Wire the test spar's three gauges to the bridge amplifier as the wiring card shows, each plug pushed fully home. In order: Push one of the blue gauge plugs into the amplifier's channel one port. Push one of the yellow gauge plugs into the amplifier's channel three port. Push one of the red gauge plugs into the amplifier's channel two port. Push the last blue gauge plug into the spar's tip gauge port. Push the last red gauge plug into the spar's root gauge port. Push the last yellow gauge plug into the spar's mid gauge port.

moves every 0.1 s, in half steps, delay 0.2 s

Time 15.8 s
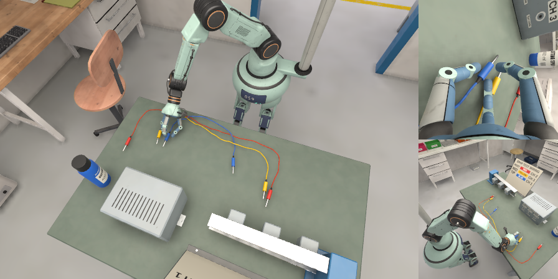C560 R431743397475561425408460498029t500478646i520511647m479512646e488629456

Rt500503499m506496498
R498506499
R498506499
Rm502499500
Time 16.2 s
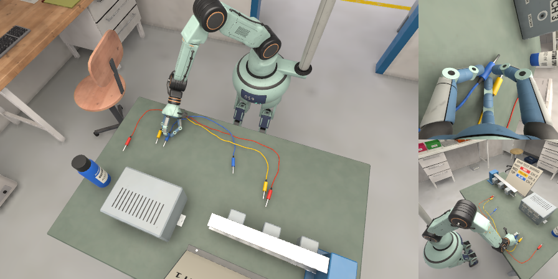C560 R431744397476561424408460498017t500483644i513508644m485509644e488630456

R498508499m502498499
hold
R497508501t500499501
hold
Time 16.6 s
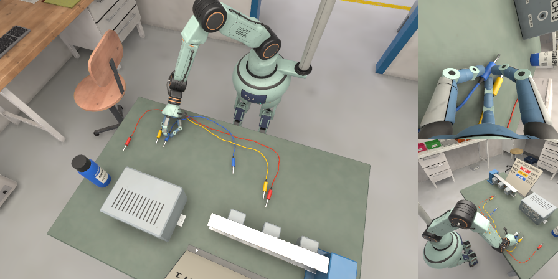C560 R431745397476560424408460498015t500485644i512507644m486509645e487631456

hold
R498492499m502497499
R501476496
R509456480i500500501m501498500
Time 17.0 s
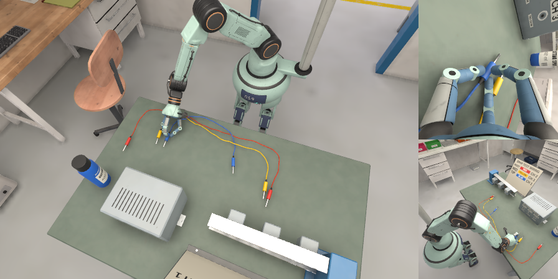C560 R431745397476561424408461498015t500485644i512507644m486509644e487631456

R520446460500502500500i501500501m499499500
R532456437t500501500m499499501
R542468419500502500500
R544480412500504500500
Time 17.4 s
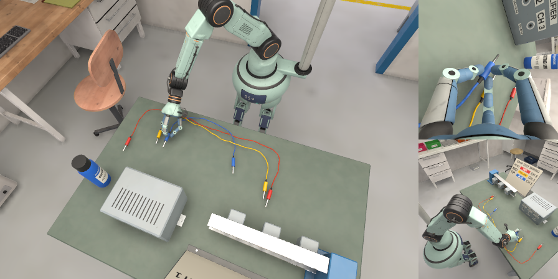C560 R434735391475561425408461499016t500483645i513507644m486508645e493625455

R546484408498504499500m502499499
R545488410498504499500
R544488412
R539490414500502500500
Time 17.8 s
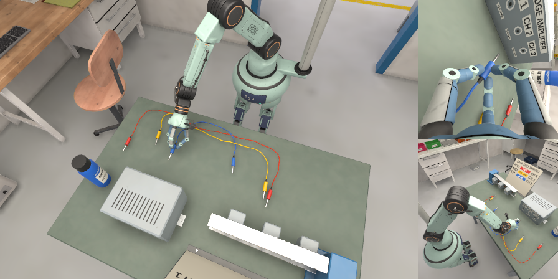C560 R443731371473561425408461501016t500483645i513507645m485509645e502623448

R533490420500502500500
R522492429500502500500m500498500
R511494441
R501496454498502499500i499500500
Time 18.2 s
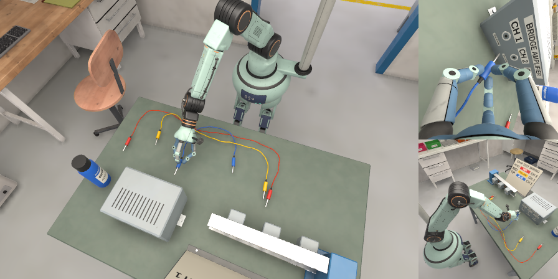C560 R451729353472561426408461503016t500483645i513507645m486509645e508624440

R496498469
R495500484m502499499
R497500495
hold
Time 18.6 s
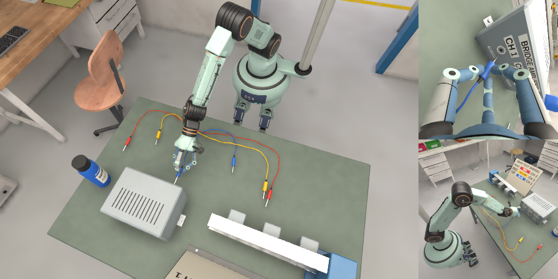C560 R451729344471561426408461504016t500483645i512507645m485508646e509627436

Rt500502500
hold
hold
R501500496502504501500m501498499
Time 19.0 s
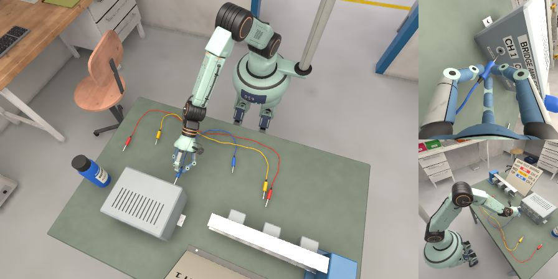C560 R451729344471561426408461504016t500483646i512507645m486509645e509627436

R502502494504506499500
R503500492503504499500
R501500492503504499500
R497500491t500502499
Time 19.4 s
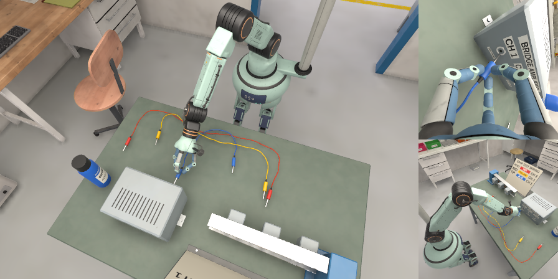C560 R451729343469562428408461506015t500483646i512507645m486508645e510627435

R495500490
R494500485
R495500484
R494500485
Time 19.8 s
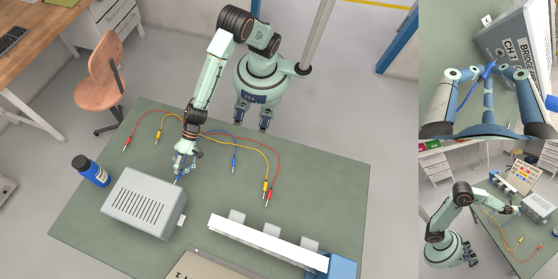C560 R450729341468563429408461507015t500484646i512507645m486509645e510628434

R494498487m501497500
hold
hold
hold
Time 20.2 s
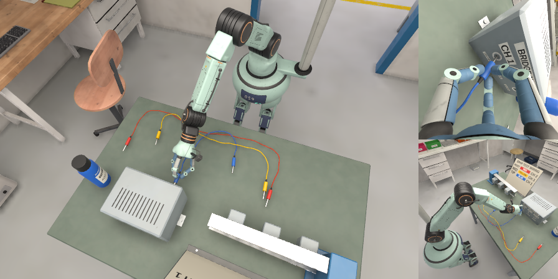C560 R449729338468563429408461506015t500484645i512507645m485508645e509630432

R502506501491498503500
R502512501483496507500m501498499
R499516502480496508500t500501500i500500501
R499516502480496508500i501500501m500499500
